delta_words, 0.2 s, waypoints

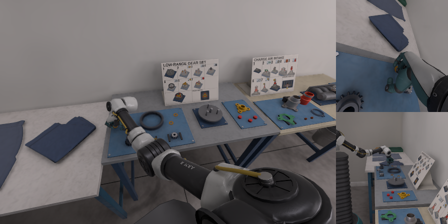R -293 622 501, 0 100 -1, -98 0 20, 23, tips 16 20 106, 17 74 108, 6 43 74, -10 40 66, -21 39 59. Base. Head -33 43. Camera 640, 0 69 72, 100 -1 0

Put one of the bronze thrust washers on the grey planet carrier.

R left 12 up 9 away 18 cw 14 close 1t500500500i500500500m500500500r500500501l500501500 B500500500
